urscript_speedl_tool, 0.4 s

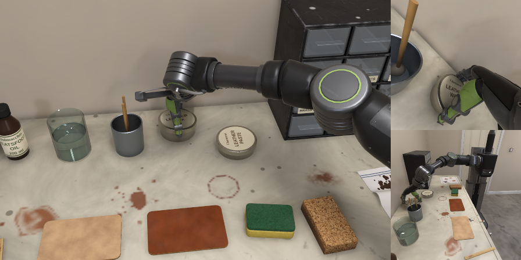R -47 616 775, 5 100 -5, -12 5 99, 83, tips 18 -7 112, 26 101 109, 7 100 111, -12 117 100, -33 111 80. Camera 654, 0 65 76, 100 0 0

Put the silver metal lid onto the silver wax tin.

speedl(in_tool([0.009, -0.002, 0.016, -0.08, -0.23, 0.02]), a=5)
rq_move(22)
set_thumb([0.000, 0.000, 0.000])
set_index([0.000, 0.000, 0.000])
set_middle([0.000, 0.000, 0.000])
set_ring([0.000, 0.000, 0.000])
set_little([0.000, 0.000, 0.000])
